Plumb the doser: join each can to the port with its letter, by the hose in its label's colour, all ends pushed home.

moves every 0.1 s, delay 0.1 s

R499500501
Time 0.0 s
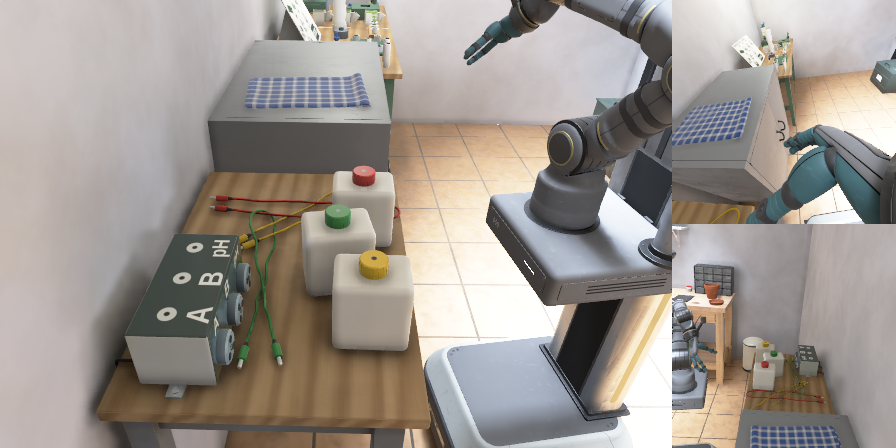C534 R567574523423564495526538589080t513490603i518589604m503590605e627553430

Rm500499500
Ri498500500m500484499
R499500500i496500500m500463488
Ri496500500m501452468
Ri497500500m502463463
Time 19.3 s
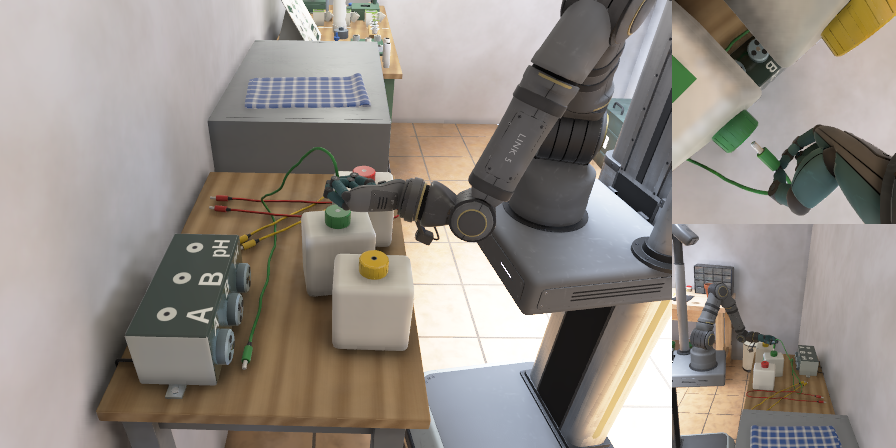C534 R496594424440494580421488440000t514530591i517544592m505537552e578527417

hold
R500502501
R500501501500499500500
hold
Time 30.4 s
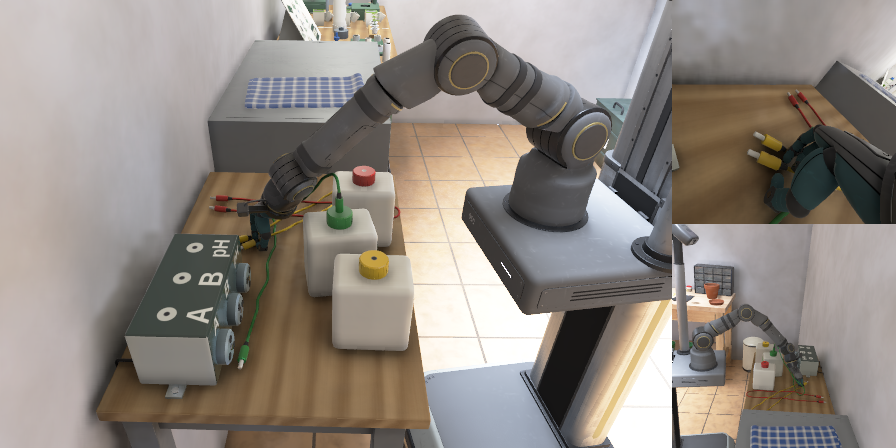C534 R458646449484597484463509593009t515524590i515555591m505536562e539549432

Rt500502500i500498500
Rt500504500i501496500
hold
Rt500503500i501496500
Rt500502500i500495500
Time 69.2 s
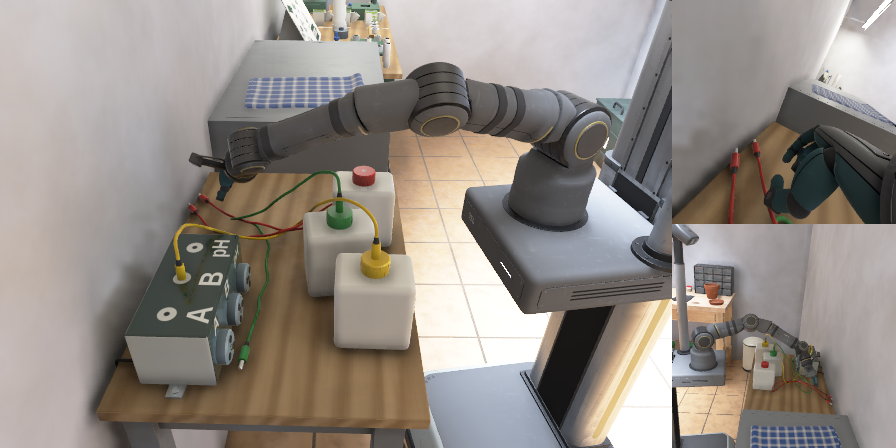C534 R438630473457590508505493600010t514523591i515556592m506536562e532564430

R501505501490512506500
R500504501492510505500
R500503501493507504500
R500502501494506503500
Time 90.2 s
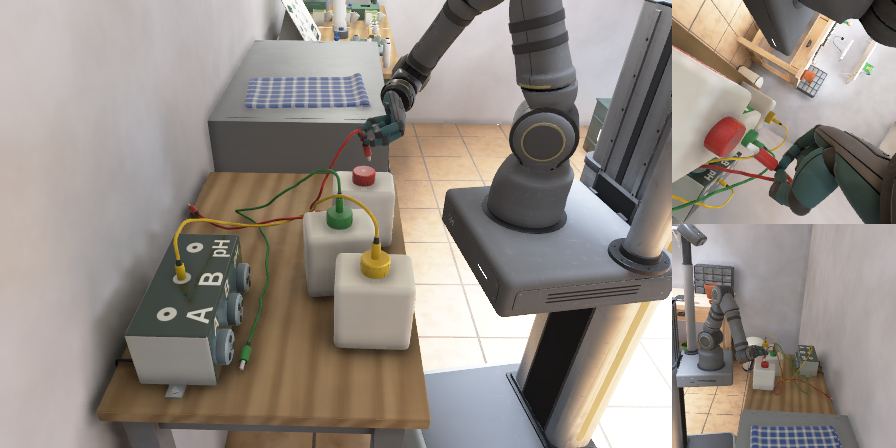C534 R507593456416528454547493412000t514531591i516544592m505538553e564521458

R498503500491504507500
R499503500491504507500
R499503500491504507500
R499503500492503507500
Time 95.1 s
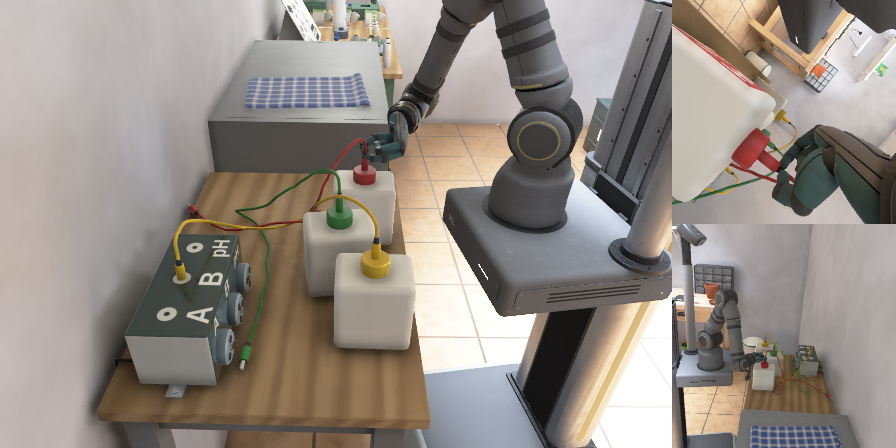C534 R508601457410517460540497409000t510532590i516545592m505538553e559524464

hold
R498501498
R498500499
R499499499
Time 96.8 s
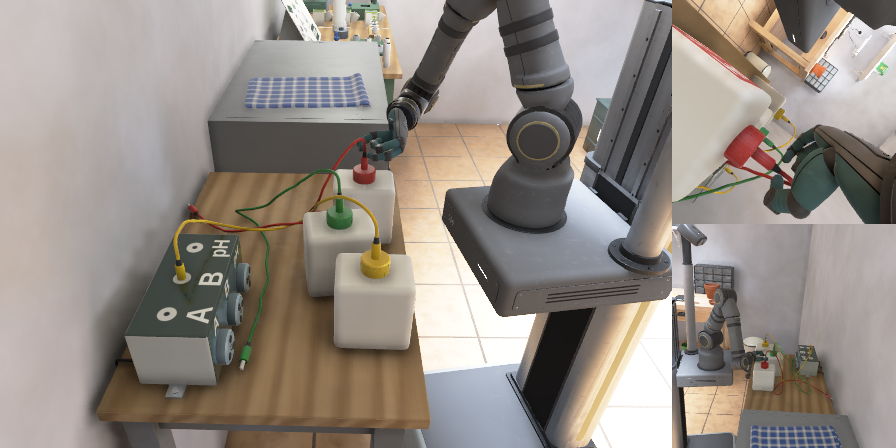C534 R508599457410519460540497409011t514522591i515556591m505536562e560523463

R501498510
R500497519501500500500t500498500
R496497527506497500500
R491498528512494500500
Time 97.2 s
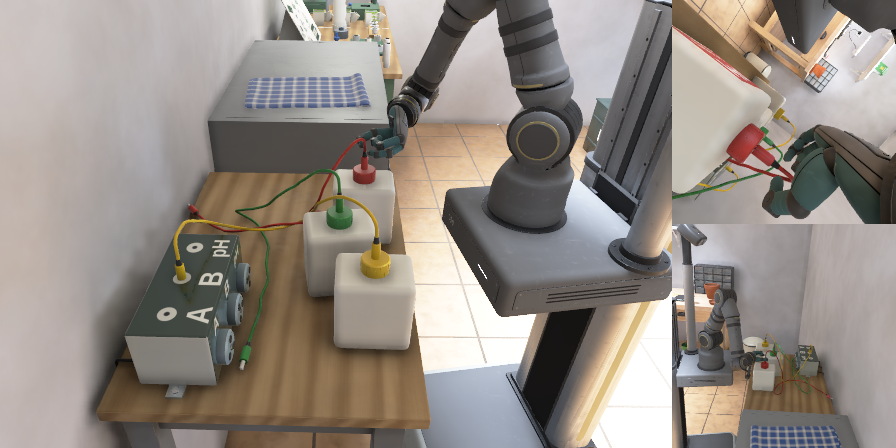C534 R508598461410519460540498409014t514521590i514558591m505536563e560523464

R487500523517491499500
R486501517519489499500
R486502511520489499500
R486502508520489499500
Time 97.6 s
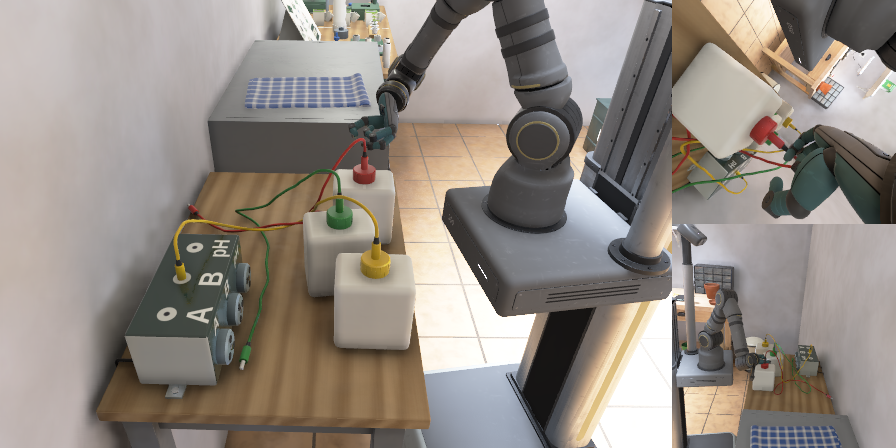C534 R505598469415527455549513414014t514520590i514559591m505536563e559524464

R486502506520489499500
R486502505520488500500
R485503504520488500500
R485503504520488500500
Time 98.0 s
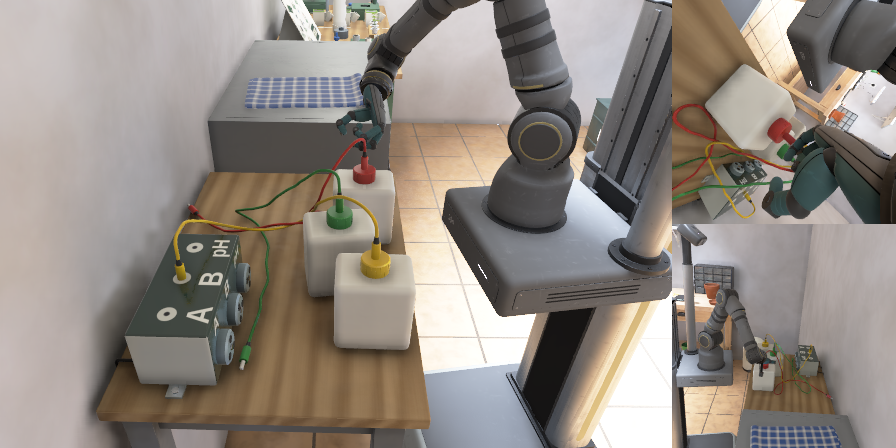C534 R500600471422540452561532428014t514520590i514559591m505536563e558523462

R484503503520489500500
R484504503520488500500
R484504502520488500500
R483505502520488499500
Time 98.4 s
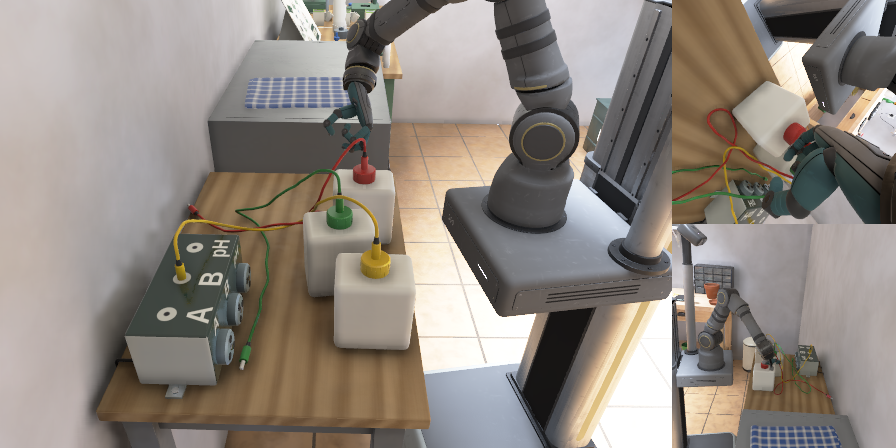C534 R495601473429552452570548448014t514520590i514559591m505536563e558523459

R483505502520488500500
R482505502520488500500
R482505501520488500500
R481505501519488500500
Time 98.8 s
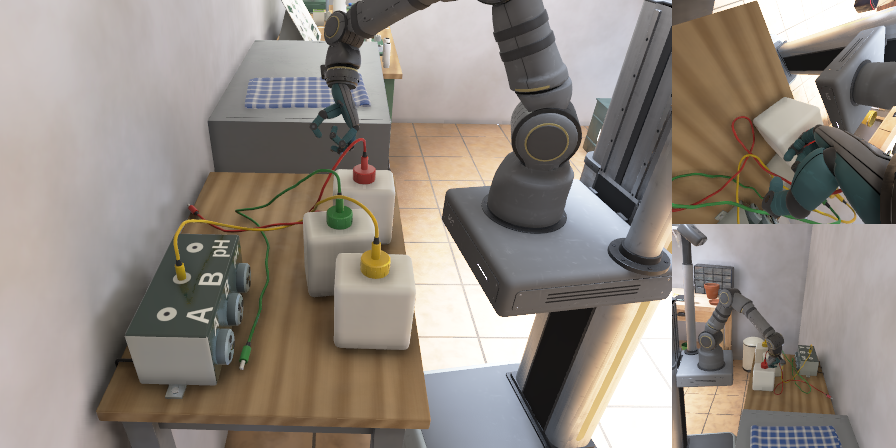C534 R489604474437564456577558473014t514520590i514559591m505536563e555523456

R480506500519487500500
R479506500519487500500
R479507500520487501500
R479508500520487501500
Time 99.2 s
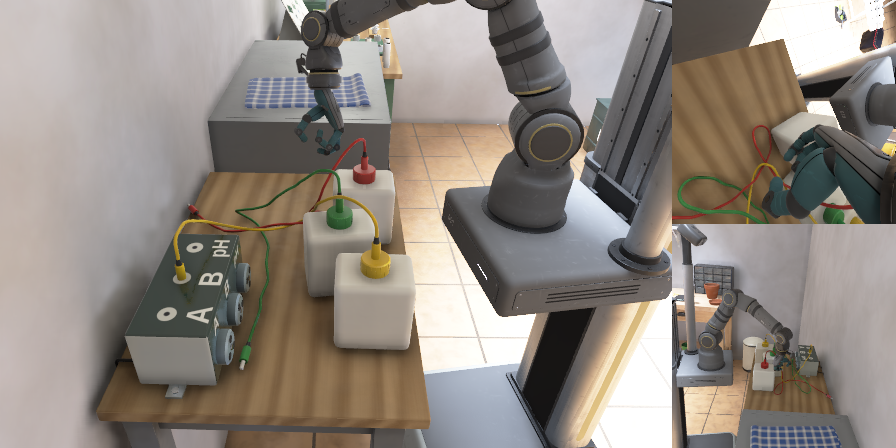C534 R482606474444574463580561500014t514520590i514559591m505536563e552525454

R478508500519487501500
R477508500519487501500
R475509500519487501500
R475510499519487502500
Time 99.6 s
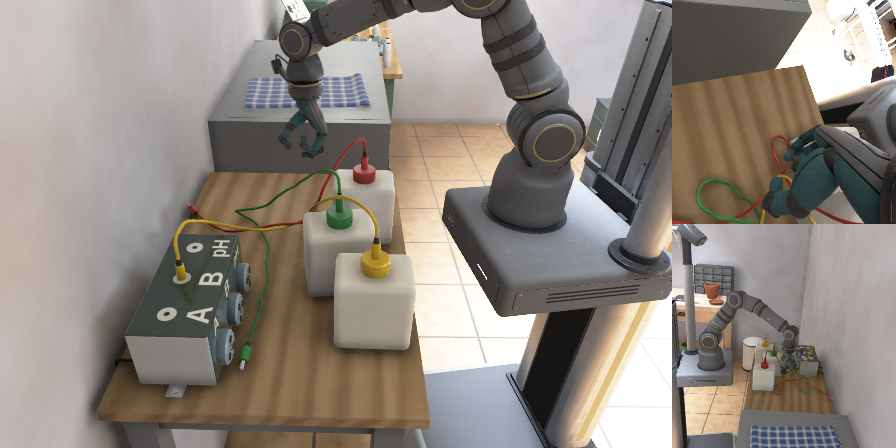C534 R475609474448581473577558527014t514520590i514559591m505536563e547527450

R473511499519487502500
R472511499519487502500
R470512499519487502500
R468513498519486503500
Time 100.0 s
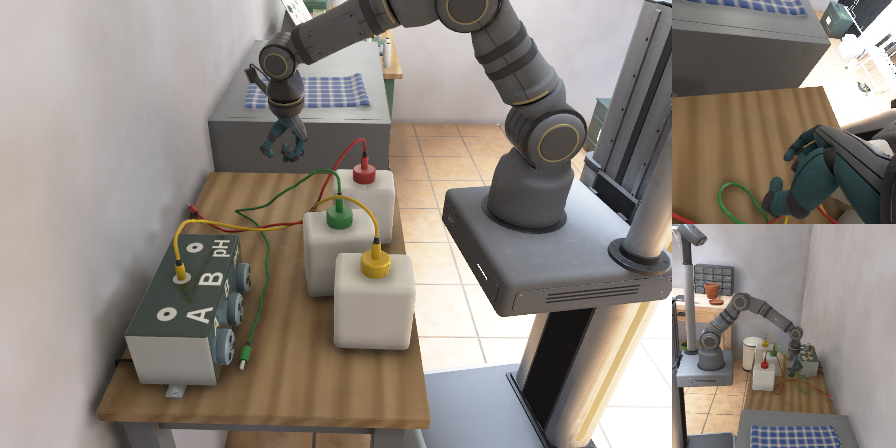C534 R465613475451586484569550552014t514520590i514559591m505536563e541531445

R466515498519486504500
R464516498519486504500
R461518498519487504500
R459520497518487505500
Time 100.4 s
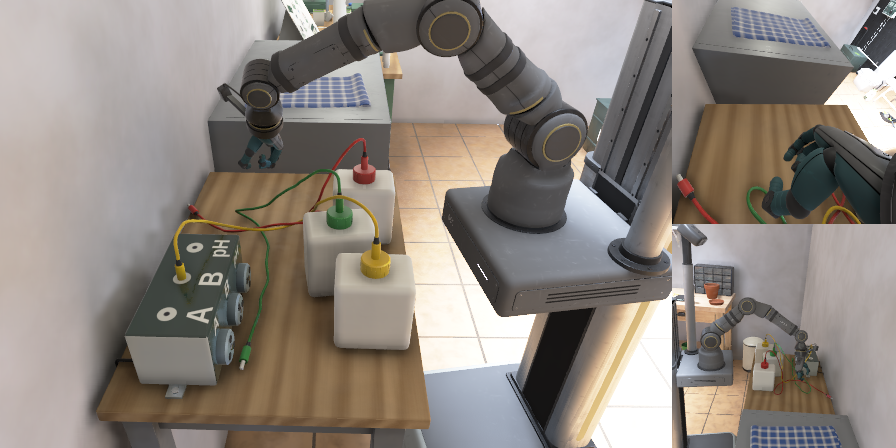C534 R453618474450586496557537573014t514520590i514559591m505536563e534538440

R457523497517488506500
R457525497516489506500
R460525497514491506500
R466523497512492506500
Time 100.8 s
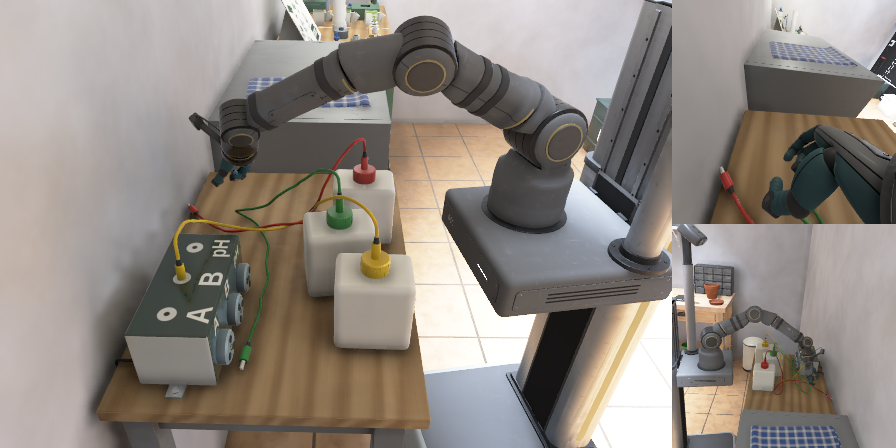C534 R438626474445583506543522588014t514520590i514559591m505536563e526552434

R476520498508495505500
R485516499505496504500
R493510500503498502500
hold
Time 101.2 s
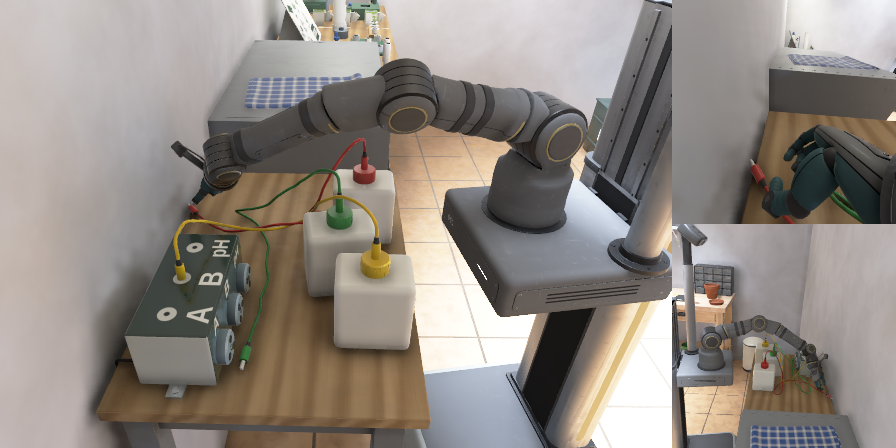C534 R428634473440579511535513593014t514520590i514559591m505536563e521565432

hold
hold
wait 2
R501499501
hold
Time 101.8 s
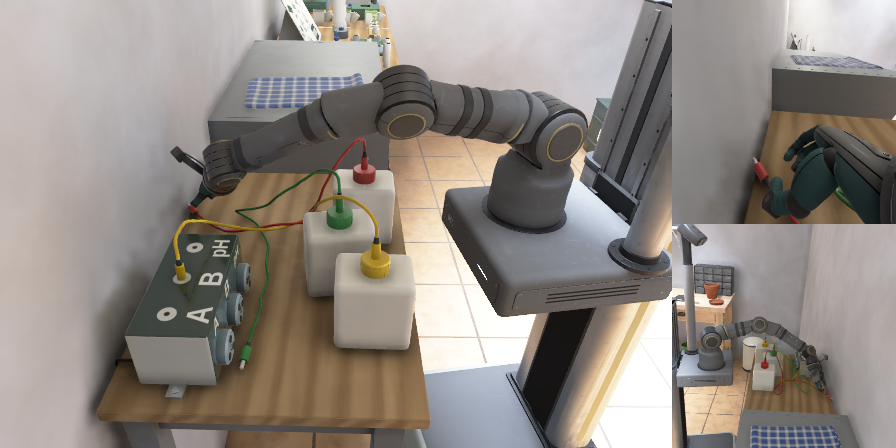C534 R427635473439578512534512593014t514520590i514559591m505536563e520566432

hold
hold
R495505501500501501500
R491510501500503501500
R489517501500504501500
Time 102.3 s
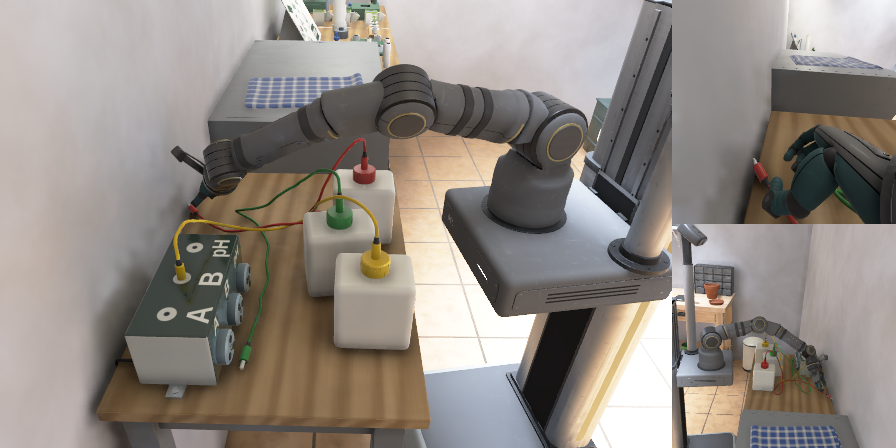C534 R427635473439578512534512593014t514520590i514559591m505536563e520566432

R491520500500504501500
R494521500500503501500
R497518500500502501500
R499514500
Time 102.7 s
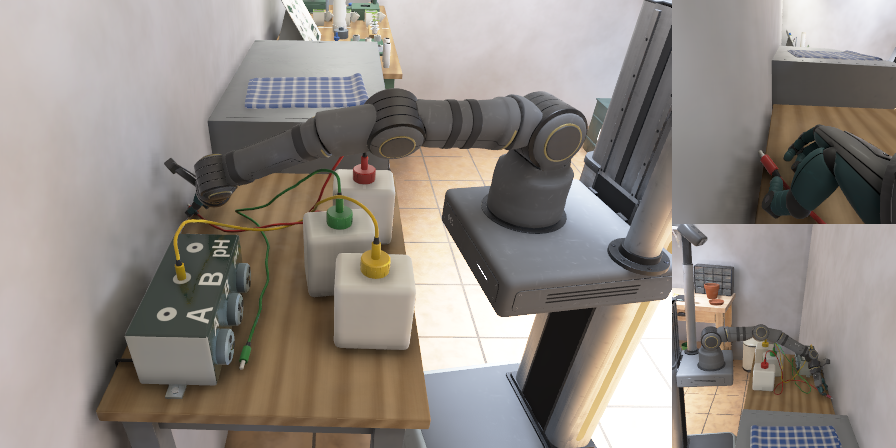C534 R424642473439578515539513591014t514520590i514559591m505536563e518577435

R500510500
R500506501
hold
Ri500501501
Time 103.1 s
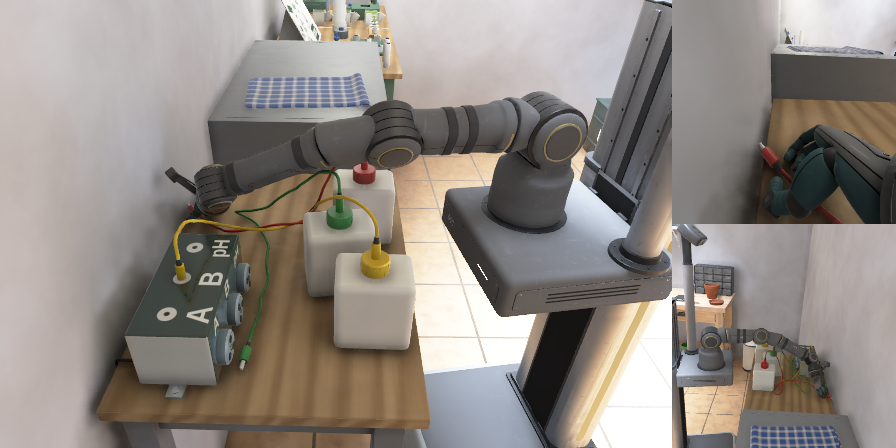C534 R424645473438577516539512591014t514520590i514558591m505536563e517581436

Rt500503500i500499501
Rt500505500i500497501
Ri500497501
Ri500496501
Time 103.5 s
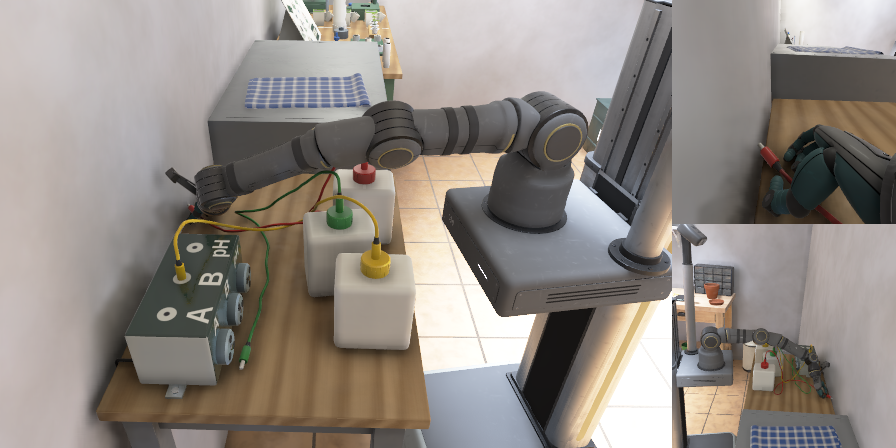C534 R424645474439577516539512591012t514522591i515557590m505536563e517581436

Rt500502500i500496501
Ri500496501
Rt500502500i500496501
Rt500502500i500496501
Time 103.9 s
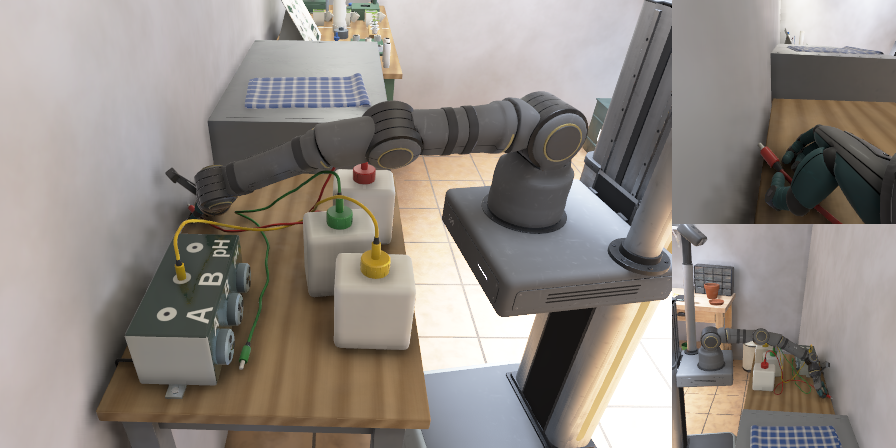C534 R424646474438577516539512591006t514526591i515552591m505536563e517581436

Rt500503500i500496501
Ri500496501
Rt500503500i500500501
Rt500504499i500501500
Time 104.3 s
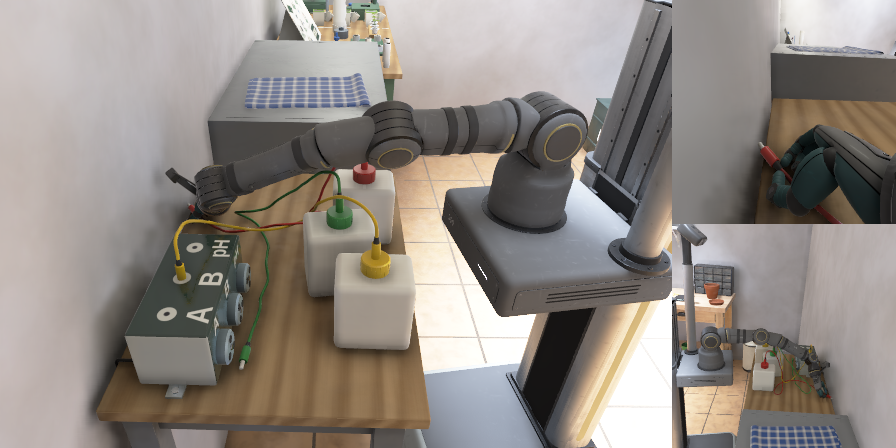C534 R424646474438577516539512591002t514528591i515548591m505536563e517581436

Rt500505500
hold
Rt500505500
Rt500505499
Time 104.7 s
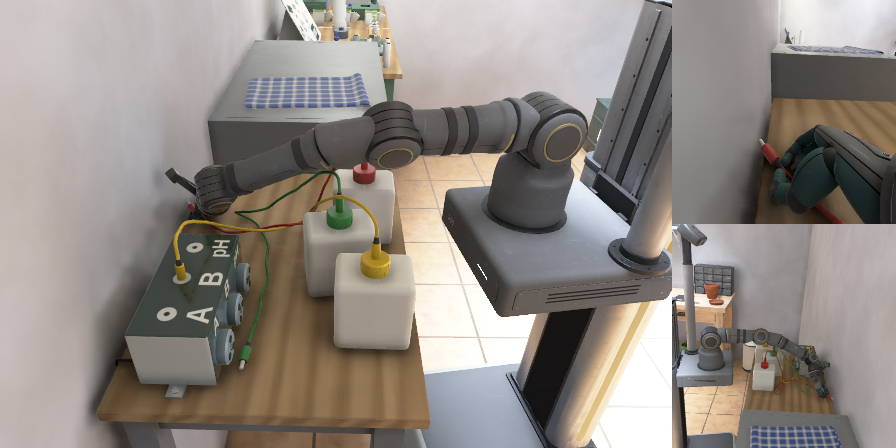C534 R424646473438577516539512591000t515531591i515549591m505536563e517581436

Rt500505499
Rt500502498i500498499
Rt501506495i501494497m500500498
Rt502510493i502490495m500500497
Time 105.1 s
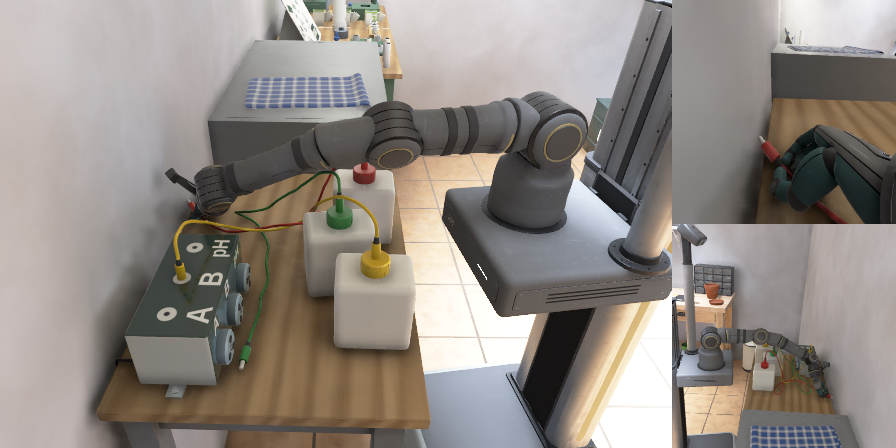C534 R424646473438577516539513591000t515533591i515550591m505536563e517581436

R500501500t502511493i502489495
R502497499500500500500m500500497
R505493499m500500497
R509486498498502500500
